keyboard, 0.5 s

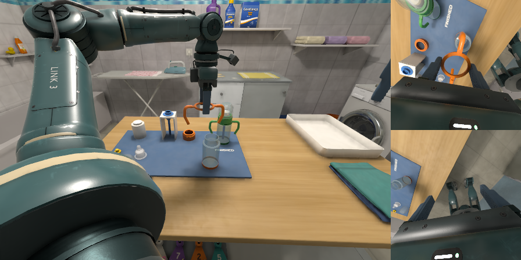R 293 63 163, 0 100 0, 66 0 -75, 110. L 29 188 467, -1 100 0, 8 0 -100, 65. Base. Head 49 31. Camera 432, 0 51 86, 100 0 0

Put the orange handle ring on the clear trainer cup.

L> d26 f23 s15 e5 x6
